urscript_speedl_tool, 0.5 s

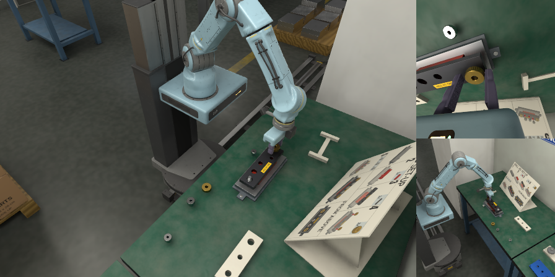R 229 735 685, -1 100 -1, 70 1 72, 41. Base. Camera 1630, -2 72 70, 100 2 0

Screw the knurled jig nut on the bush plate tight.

speedl(in_tool([0.032, -0.019, 0.000, -0.02, -0.02, -2.08]), a=5)
rq_move(110)
set_base([0.000, 0.000, 0.000])
